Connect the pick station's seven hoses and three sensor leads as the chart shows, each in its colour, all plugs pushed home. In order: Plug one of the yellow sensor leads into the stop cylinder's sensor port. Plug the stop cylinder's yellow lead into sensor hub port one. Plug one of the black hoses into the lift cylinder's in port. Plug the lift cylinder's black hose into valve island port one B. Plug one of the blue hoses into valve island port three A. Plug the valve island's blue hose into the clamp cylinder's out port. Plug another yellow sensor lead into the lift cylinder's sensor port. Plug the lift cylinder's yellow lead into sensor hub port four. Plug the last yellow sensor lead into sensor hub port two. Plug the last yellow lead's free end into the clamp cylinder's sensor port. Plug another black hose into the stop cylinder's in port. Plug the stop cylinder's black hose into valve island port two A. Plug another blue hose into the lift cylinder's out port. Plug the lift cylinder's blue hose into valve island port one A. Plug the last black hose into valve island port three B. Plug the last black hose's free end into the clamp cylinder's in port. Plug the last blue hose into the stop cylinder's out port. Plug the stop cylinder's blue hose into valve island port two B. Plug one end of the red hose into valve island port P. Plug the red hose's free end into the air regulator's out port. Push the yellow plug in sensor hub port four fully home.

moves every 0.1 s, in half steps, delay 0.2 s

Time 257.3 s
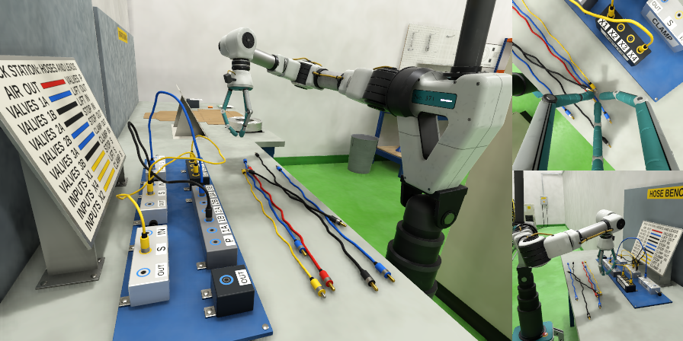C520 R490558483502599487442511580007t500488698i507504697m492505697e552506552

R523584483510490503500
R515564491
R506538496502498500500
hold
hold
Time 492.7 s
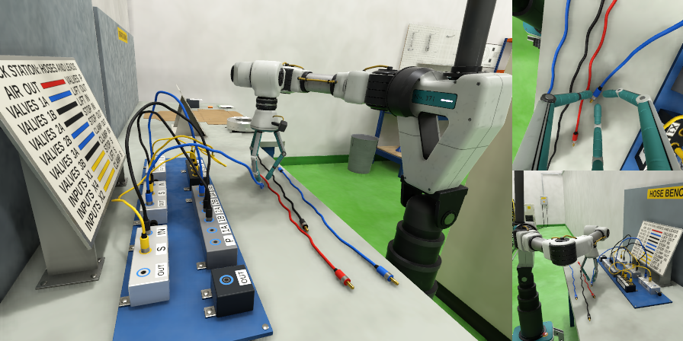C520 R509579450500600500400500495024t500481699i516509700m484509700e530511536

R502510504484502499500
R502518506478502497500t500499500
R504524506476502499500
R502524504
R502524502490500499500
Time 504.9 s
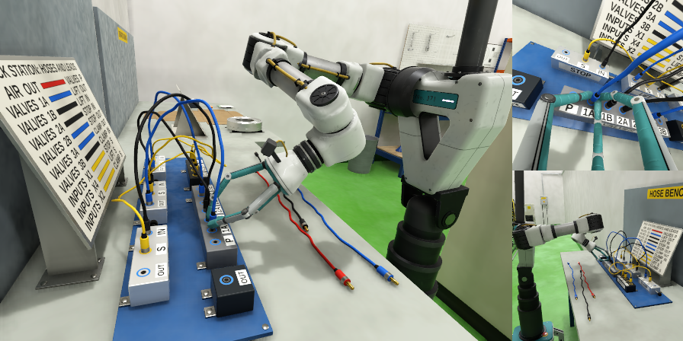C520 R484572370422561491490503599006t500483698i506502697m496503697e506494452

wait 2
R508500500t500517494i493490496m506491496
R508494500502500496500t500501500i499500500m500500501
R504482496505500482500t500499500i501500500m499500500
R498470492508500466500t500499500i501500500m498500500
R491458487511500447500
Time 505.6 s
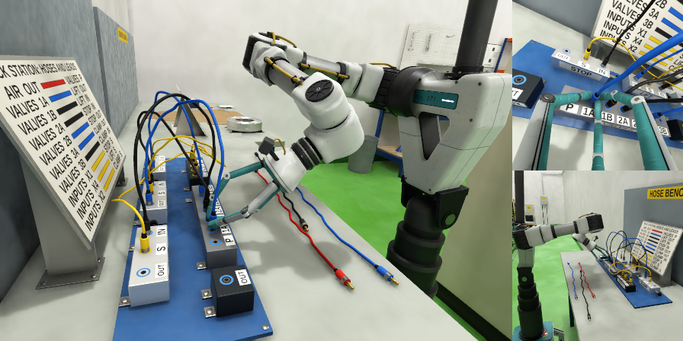C520 R484573370423563491490502599008t500482698i507503698m496504697e506494453

R485456485512498431500i500499499
R483464487510498420500
R481474489509498416500m501499499
R482484491506500422500t500501500
R484490493506500432500t500503500m502498499
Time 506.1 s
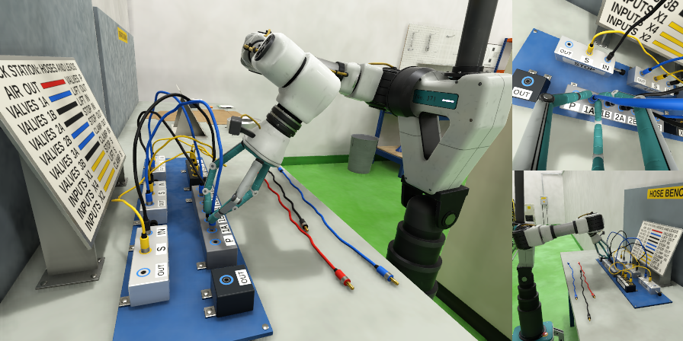C520 R484568369450587497491498600011t500481699i508503697m493505698e505493459

R488496495503500444500t500504499
R492498498502500456500t500504499m501498499
Rt500502500
R500498498501500486500
R502498498
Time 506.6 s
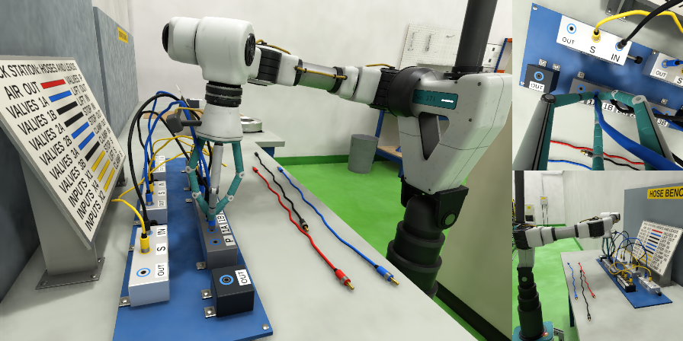C520 R483567369494600500490500600007t500485698i508503697m495504697e505500456

Ri499500500m500499500
hold
hold
hold
R504500496502498502500
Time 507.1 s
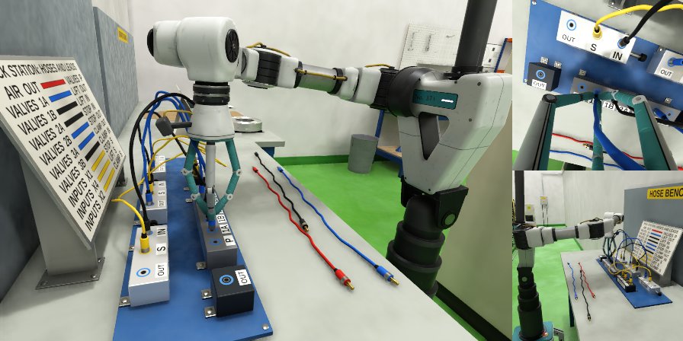C520 R483567369501600500490500600006t500486698i508503697m495504696e505502455

R504500492t500500501i503503502m494502503
Rt500502501m494503503
R502500494500500502500
Rt500504501
Rt500504500
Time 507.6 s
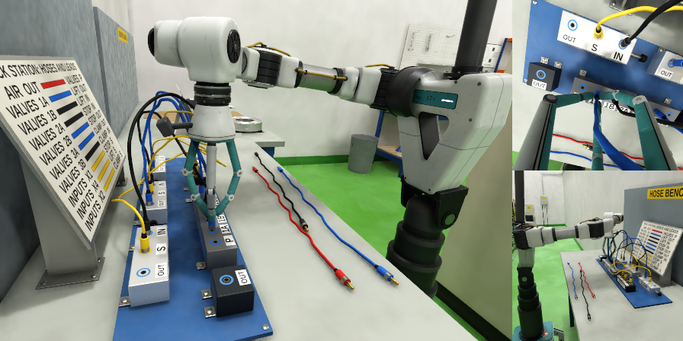C520 R483567368500600501489499599011t500486699i509506699m490506699e505501454

Rt500505500
Rt500507497i490494497m510494497
Rt500507497
R504498500
R504498502
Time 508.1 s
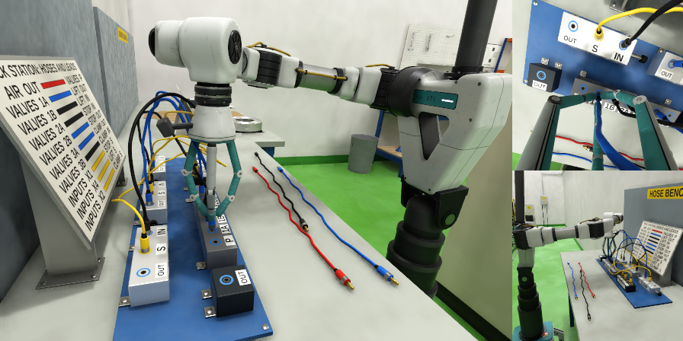C520 R483567368499600500490500599008t500492699i510506699m490506699e505501454

R502500504
R502504504
R502508502
hold
R502508500
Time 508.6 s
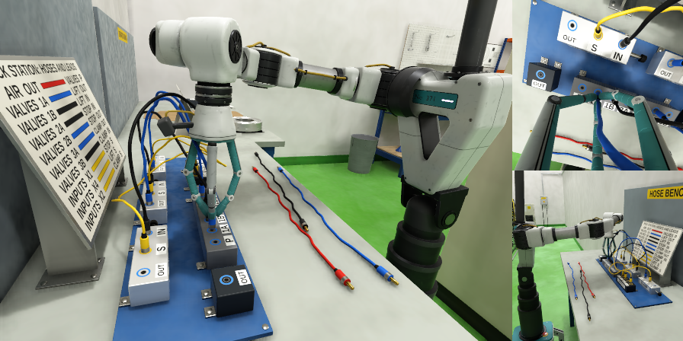C520 R483567368499600500490500599005t500492699i508505699m491505699e505501455

hold
hold
R502506498
hold
R502510498
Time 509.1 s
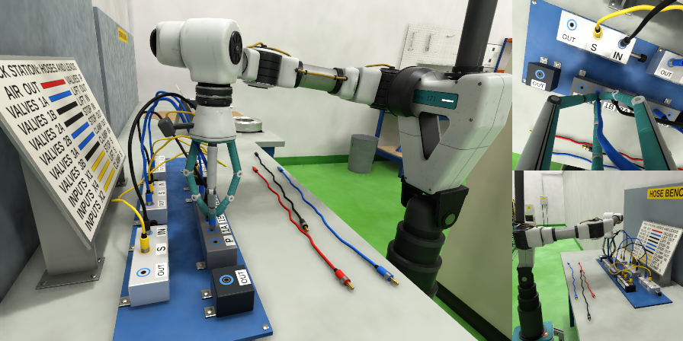C520 R483568369499600500490500599005t500493698i508505699m491505699e505502455

R502512498
R502516498
R502518498
R502520500
R502522500
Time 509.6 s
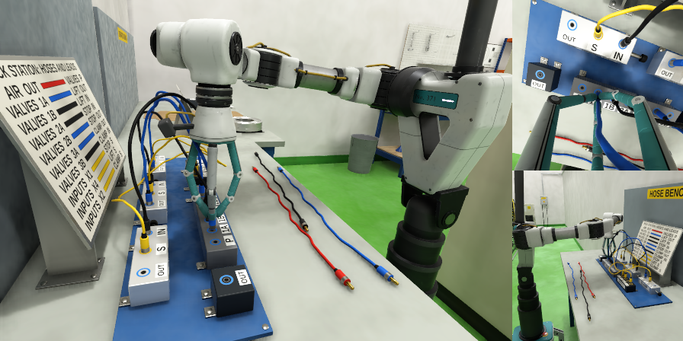C520 R483568368499600500490500599005t500492698i508504699m491505699e505502455

R502524500
R502526500
R500526500
hold
hold
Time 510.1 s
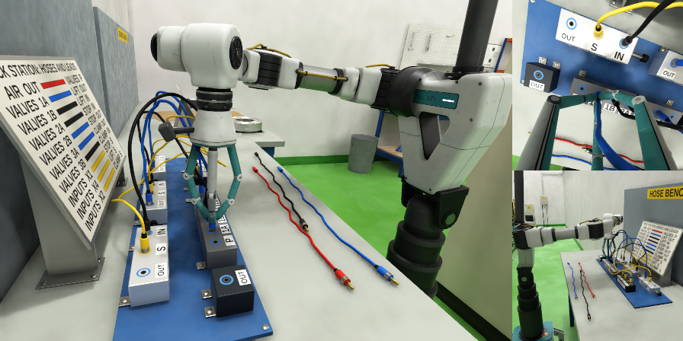C520 R483569368499600500490500599005t500493698i508505698m491505698e505503454

R502510500t500503499i494497498m506497498
R504502500502500502500t500496501i501501500m499501500
R510500501499500522500t500487501i509506501m491505501
R516498501495500548500t500485501i512507501m489507501
R528494504492500580500t500489501i510506501m489507501
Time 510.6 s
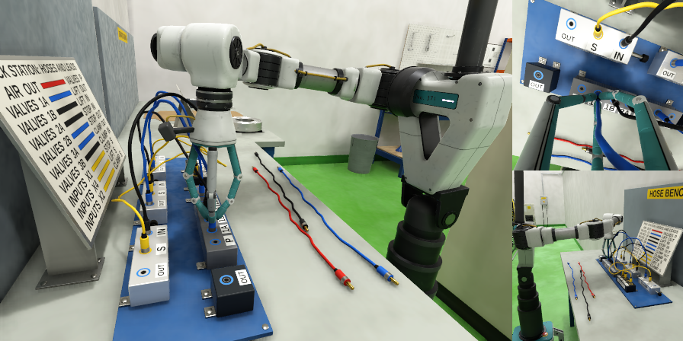C520 R483569368498600500490500599008t500490698i509505698m490505698e505503454

R538490504488500604500t500496500m496503500
R542496504488498616500i501501500
R542498500486496615500
R546486500488496583500
R552470499491498548500t500497500i503502500m497501500
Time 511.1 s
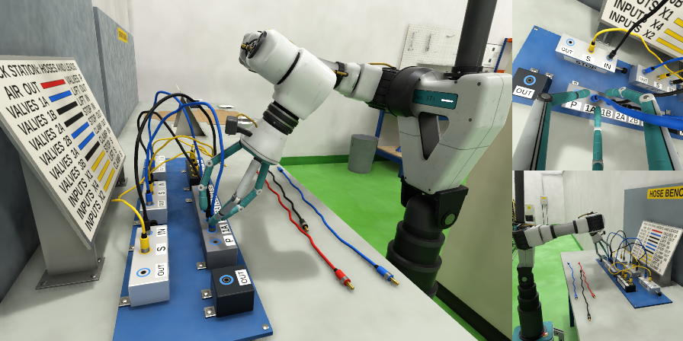C520 R485568369442581496491498600035t500476699i521512699m479512699e506492457

R562452503t500491500i508504500m492504500
R574442508t500490500i508505500m492505500
R588430509502500494500t500494500e519454485
R596418509503500484500e528428494
R602404509504502466500i501500500m499500500e525426515
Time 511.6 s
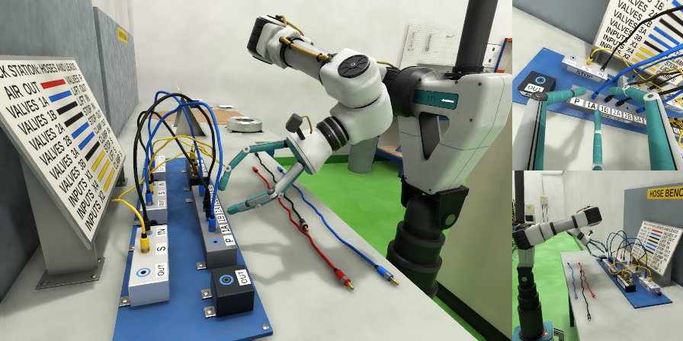C520 R495560369422561492489500599053t500466699i528517700m472517699e509485448

R602400511506504454500t500502500i498498500m502499500e520432529
R579422512504514456500t500508500i493495500m507496500e517450523
R553454515502528464500t500512500i490494500m510494500e518460505
R535482520500548468500t500512500i489494500m510494500e520464493
R529496526498562470500t500504499i493497498m506497499e518468493
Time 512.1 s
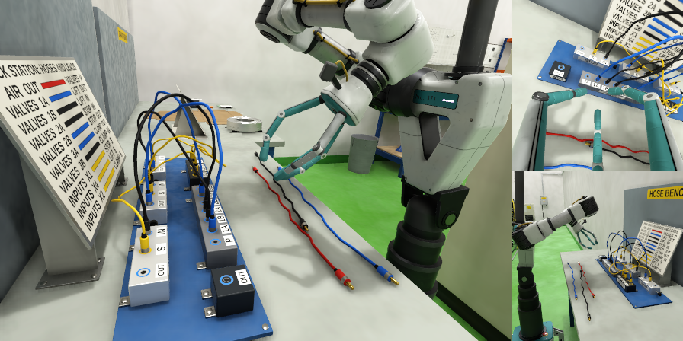C520 R514544372437578496493500600044t500472699i525514700m475514699e514471449

R528502534496572468500t500517495i478488492m521488493e510482499
R528504538492576468500t500501500i499499500m501499500e507482510
R528506540488578467500t500510497i488493496m512492495e499492526
R528508542484578469500t500493503i510505504m491505504
R528514544481578473500
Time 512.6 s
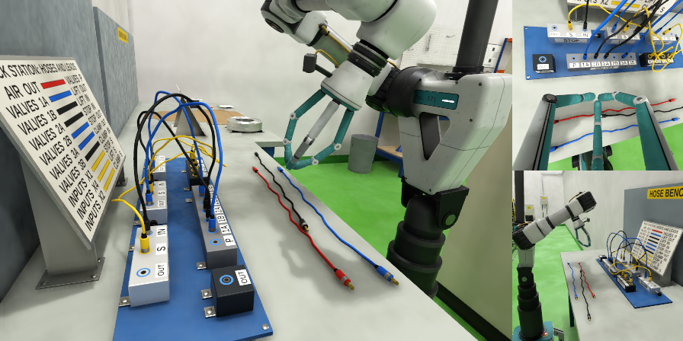C520 R521545380459590516536500593011t500486698i509505697m490506697e518465448

R528528546479578475500
R528554546477578477500i503502501
R529578548473578479500
R529600550471578480500e459582600
R529608550471576484500e464584604
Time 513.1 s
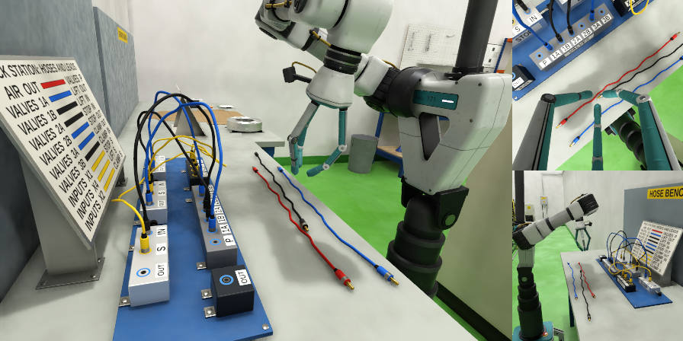C520 R527549388483597518576501565023t500482700i516509699m484509700e514469459

R528610544475564489500
R522604533480550493500
R517588519488530495500
R512566509492516498500
R506540502
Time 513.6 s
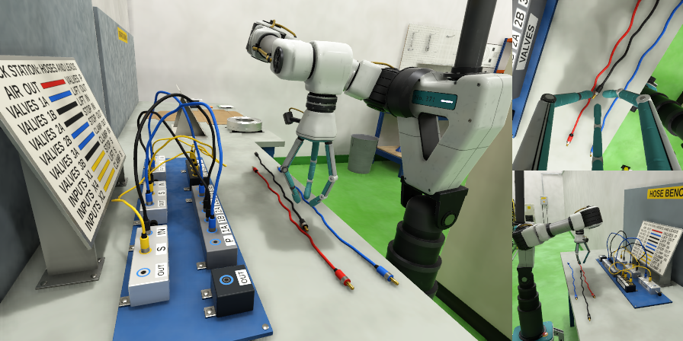C520 R534573397499600503598501520024t500482700i516509699m484509700e508483476

hold
hold
hold
hold
R503498490514500503500
R505500480530500506500
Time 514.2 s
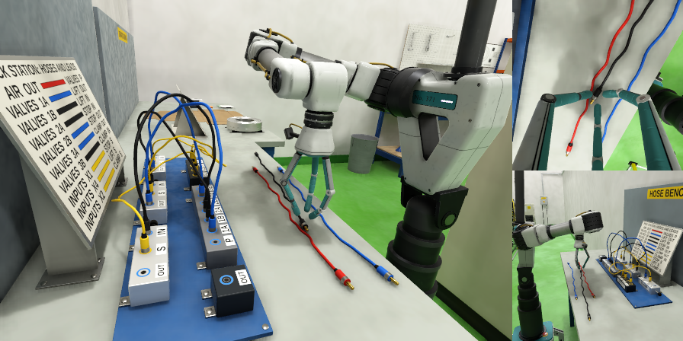C520 R534580397500600500599500515024t500482700i516509699m484509700e506489479

R506500466546500508500
R506502458558500509500
R506502456561500511500
R506504456563500511500
R508508458563500511500
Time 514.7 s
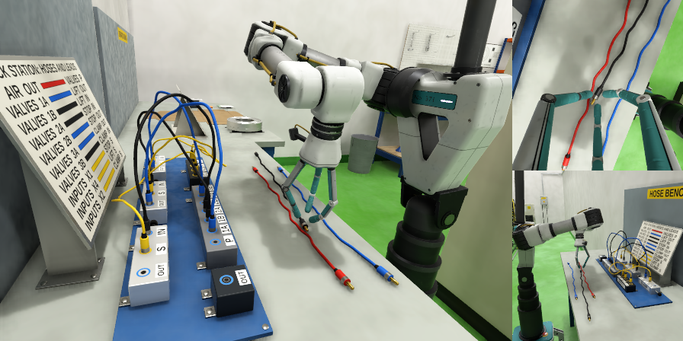C520 R534580394496597525599500515024t500482700i516509699m484509700e507486460

R508512462559500511500
R507520474542500508500
R505526486
R502524496508500502500
R500520500
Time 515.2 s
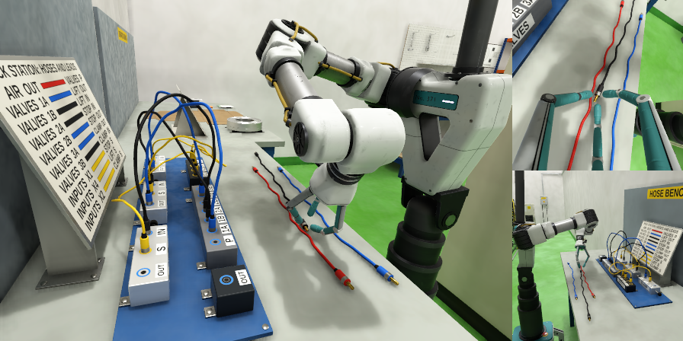C520 R535581389491580560599500515024t500482700i516509699m484509700e516490426

R494512498
R486506497
R478502497
R474500495
R474498495
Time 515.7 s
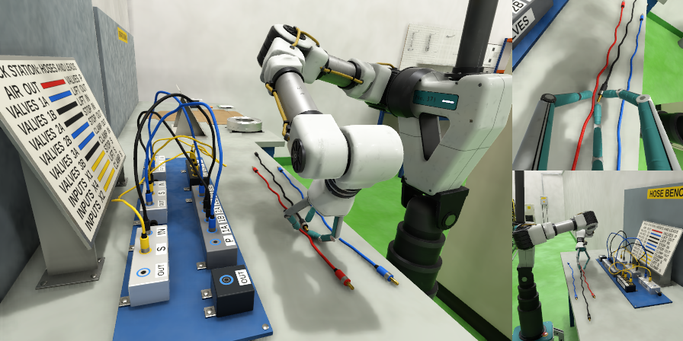C520 R533585389491578561599500515024t500482700i516509699m484509700e517493423

R474498495
R474498495
R476496495
R484488497
R496478500
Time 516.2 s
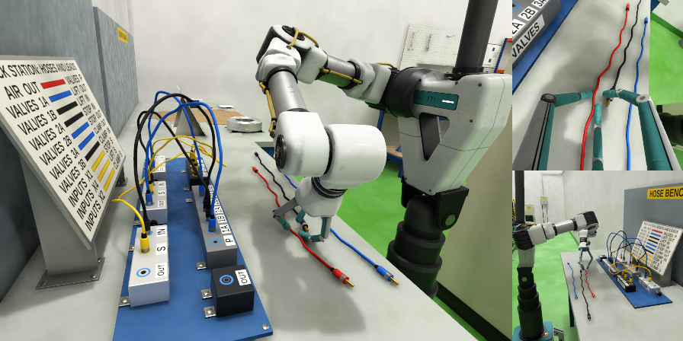C520 R528585388491579561599500515024t500482700i516509699m484509700e516493424

R506468506490500499500
R515464515478500497500
R519468527460500494500
R524478537446500491500
R526486545437500489500e455474674
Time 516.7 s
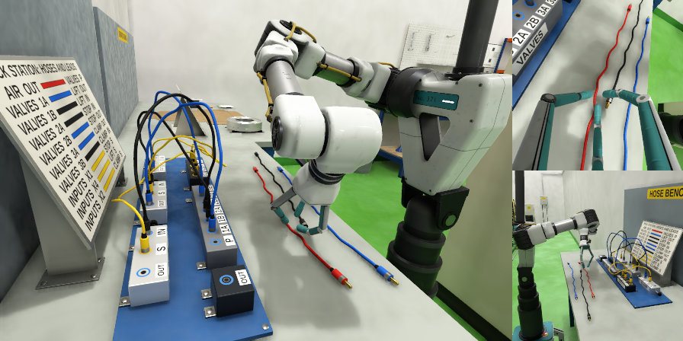C520 R527581389491583556599500515024t500482700i516509699m484509700e515490428

R527490548435500488500
R526492541439500489500
R524496535448500491500
R519498525460500492500
R515498517472500495500
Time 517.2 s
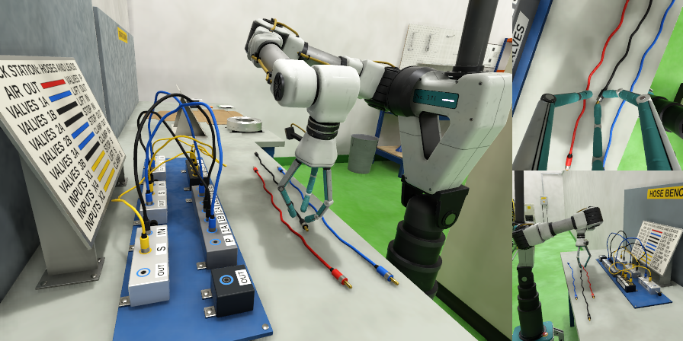C520 R532579395497598517599501515024t500482700i516509699m484509700e507485460

R512498509482500497500
hold
R504498500
hold
hold
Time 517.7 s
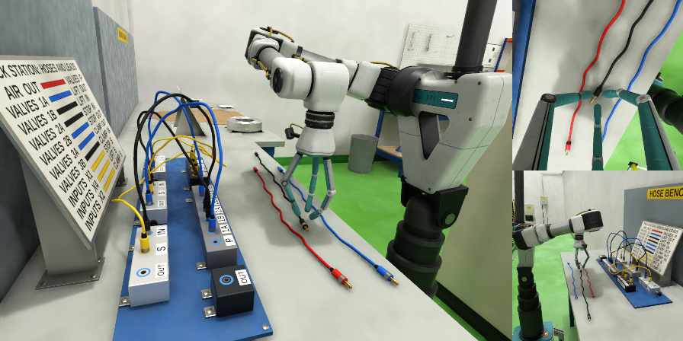C520 R535579397499600500599501515024t500482700i516509699m484509700e507488478

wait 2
R502506498t500498500i502501500m499501500
R502516498
R504526498500500498500i501501500
R504530500m499500500
R504528500
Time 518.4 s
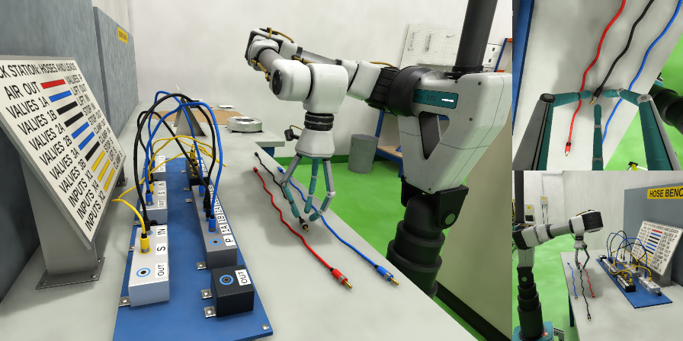C520 R534581397499600500599501515027t500480700i517510700m483510700e506488478

R502524500
R502520498
R502516498
hold
hold
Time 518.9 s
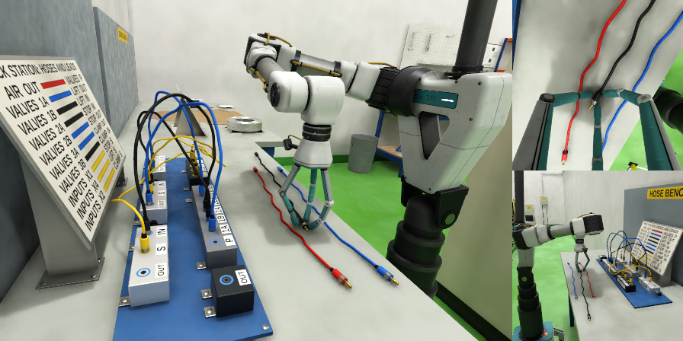C520 R535586397500600500599499515028t500480700i517510700m482510700e506492478

hold
Rt500505500i496497500m505498500
hold
Rt500505500i496498500m505497500
Rt500501500i496498500m504497500
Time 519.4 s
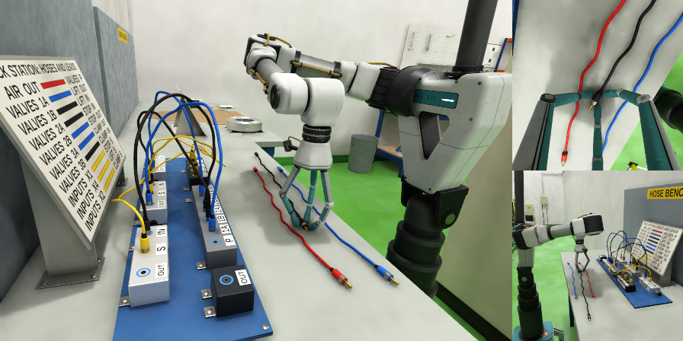C520 R535587397500600500599500515022t500483700i515509699m485509700e505492477

Ri499500500m500499500
Rt500507498i493495497m507495497
Rt500513495i485491494m514491494
Rt500518493i480488491m519488491
R504500502492500500500t500518494i487488494m513489494
